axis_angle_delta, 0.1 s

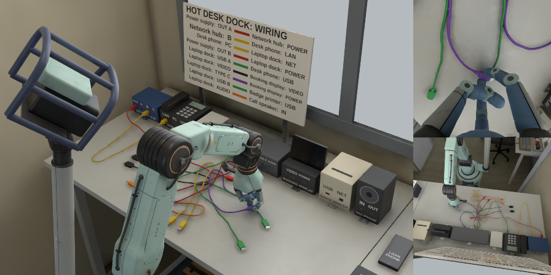R 471 2 29, 2 -1 -100, 86 -51 3, 20, tips 0 28 102, 12 5 148, -12 5 147. Base. Camera -501 -759 1179, 59 56 -58, 65 -76 -7

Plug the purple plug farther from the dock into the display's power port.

position: -0.1 -0.5 0.1; rotation: 0.00 0.03 -1.00 0.2; gripper: 0.5; thumb: 0.0 0.0 -0.1; index: -1.4 -0.2 -0.7; middle: 1.4 -0.2 -0.7
base: 0.0 0.0 0.0
